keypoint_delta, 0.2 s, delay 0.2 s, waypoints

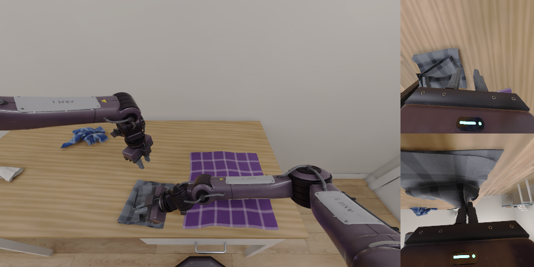R -227 600 194, -84 55 -1, 1 0 -100, 4. L -237 540 361, -3 100 -4, 39 5 92, 30. Base. Head 0 45. Camera 1479, 0 71 70, 100 0 0

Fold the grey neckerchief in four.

R499497500500500504500500495 L453503498552493488537500496 B500500500 E500500
